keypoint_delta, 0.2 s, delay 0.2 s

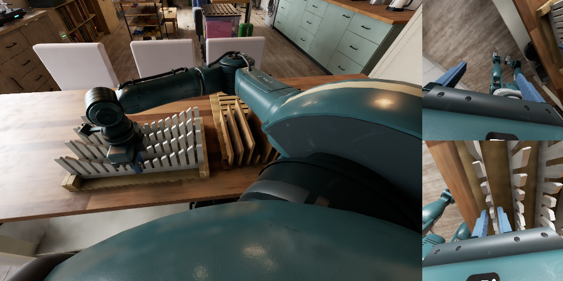R -210 411 267, 0 100 1, -12 -1 99, 22. L -376 172 -50, 0 100 0, 70 0 72, 110. Base. Head -46 49. Camera 466, 0 75 66, 100 0 0

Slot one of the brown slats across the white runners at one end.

R515448506497499502504500494 L500500500 B500500500
